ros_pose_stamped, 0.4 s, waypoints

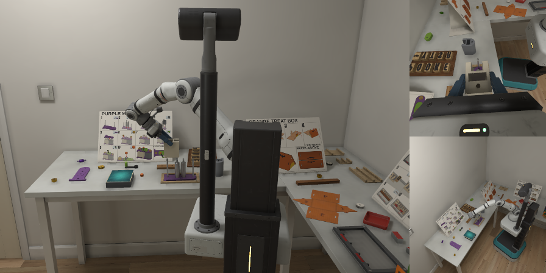R 429 406 200, 17 -71 -68, -97 -23 0, 54. Base. Camera -1060 16 711, 94 14 -30, 15 -99 1
pose: {position: {x: 0.4291, y: 0.4058, z: 0.2000}, orientation: {x: 0.720, y: -0.568, z: 0.312, w: 0.247}}
gripper: {position: 0.0536}
base: {forward: 0.0000, left: 0.0000, turn_left: 0.000}

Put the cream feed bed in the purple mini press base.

pose: {position: {x: 0.4283, y: 0.4060, z: 0.1915}, orientation: {x: 0.720, y: -0.569, z: 0.311, w: 0.247}}
gripper: {position: 0.0437}
